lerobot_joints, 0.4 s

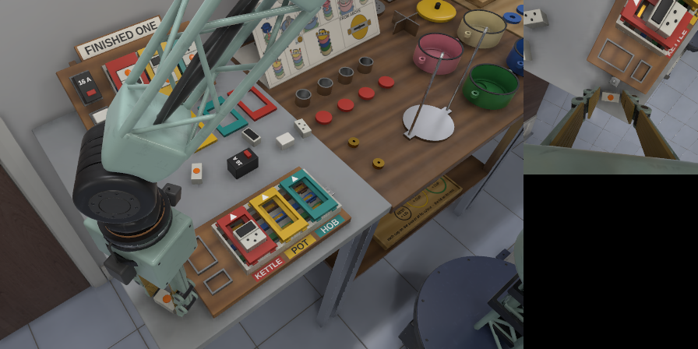R joints 30 53 90 0 36 -52, 776 -436 34, 0 0 -100, -37 93 0, 56. Torso joints 146. Base. Camera 829 -112 747, -38 -48 -79, -80 61 1
{"j1.pos": 30.3, "j2.pos": 53.4, "j3.pos": 90.2, "j4.pos": -0.2, "j5.pos": 36.2, "j6.pos": -51.9, "grip.pos": 32, "t1.pos": 145.8, "forward.pos": 0.0, "left.pos": 0.0, "turn_left.pos": 0.0}

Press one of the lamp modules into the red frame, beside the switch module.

{"j1.pos": 30.3, "j2.pos": 53.5, "j3.pos": 90.1, "j4.pos": -0.1, "j5.pos": 36.3, "j6.pos": -51.9, "grip.pos": 4, "t1.pos": 145.9, "forward.pos": -0.1, "left.pos": 0.0, "turn_left.pos": 0.0}
